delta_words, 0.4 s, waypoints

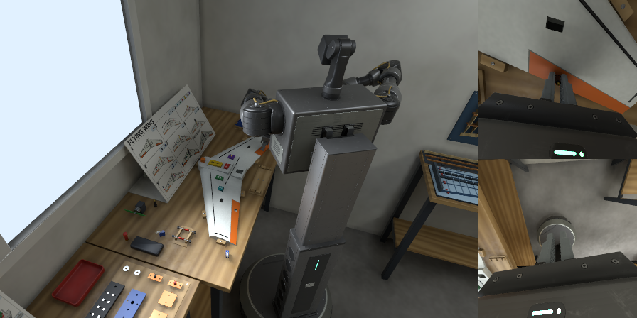R 544 945 1409, 0 100 0, 99 0 -14, 12. L 193 1088 1483, -18 98 7, 31 -1 95, 11. Base. Camera 1116, 3 62 78, 100 -4 0

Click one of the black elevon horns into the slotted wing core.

R right 0 L down 3 near 1 tipaway 0 open 11
